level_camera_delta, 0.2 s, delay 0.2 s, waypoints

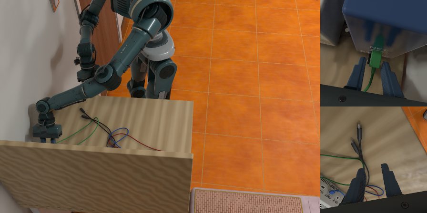R -347 1236 1117, 3 93 -36, 50 30 81, 29. L -510 1301 834, -4 84 -54, -100 1 9, 28. Base. Camera 2162, -2 77 64, 100 2 0

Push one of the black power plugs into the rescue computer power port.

R493499521 L511453540501512500510 B500500500
